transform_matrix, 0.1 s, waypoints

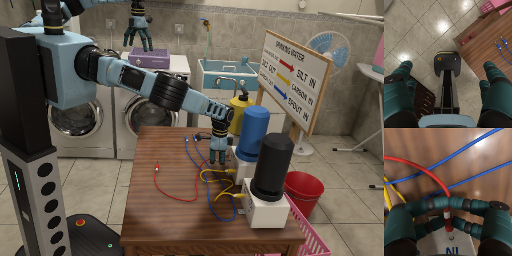R 337 -551 23, 0 0 -100, 84 54 0, 0, tips 19 -5 107, 19 6 107, -19 12 107, -19 -11 108. L 455 -7 373, 0 0 -100, 0 -100 0, 112, tips 19 66 131, 19 -66 131, -19 -66 131, -19 66 131. Base. Camera -528 -985 652, 75 49 -45, 58 -81 8
right matrix: -0.539 0.842 0.004 0.337 0.842 0.540 -0.004 -0.551 -0.005 0.001 -1.000 0.023; gripper: 0.000; thumb: 0.019 -0.005 0.107; index: 0.019 0.006 0.107; middle: -0.019 0.012 0.107; ring: -0.019 -0.011 0.108
left matrix: 1.000 0.000 -0.002 0.455 0.000 -1.000 0.002 -0.007 -0.002 -0.002 -1.000 0.373; gripper: 0.112; thumb: 0.019 0.066 0.131; index: 0.019 -0.066 0.131; middle: -0.019 -0.066 0.131; ring: -0.019 0.066 0.131
base: 0.000 0.000 0.000

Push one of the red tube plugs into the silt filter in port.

right matrix: -0.540 0.842 0.009 0.343 0.841 0.540 -0.009 -0.558 -0.013 0.003 -1.000 0.024; thumb: 0.019 0.006 0.098; index: 0.019 -0.009 0.092; middle: -0.019 -0.006 0.092; ring: -0.019 0.007 0.092
left matrix: 1.000 0.000 -0.002 0.454 0.000 -1.000 0.002 -0.006 -0.002 -0.002 -1.000 0.373
